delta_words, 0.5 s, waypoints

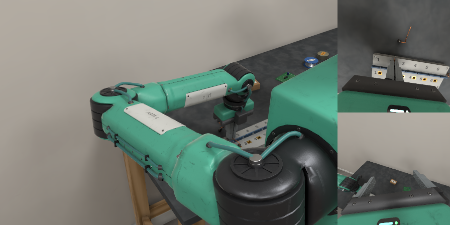R 418 264 980, -64 47 61, 59 -21 78, 110. L 147 712 836, -3 100 7, 88 0 47, 2. Camera 1601, -4 59 80, 100 6 0

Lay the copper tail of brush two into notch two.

R right 0 tipaway 0 L down 6 tipnear 1 open 13
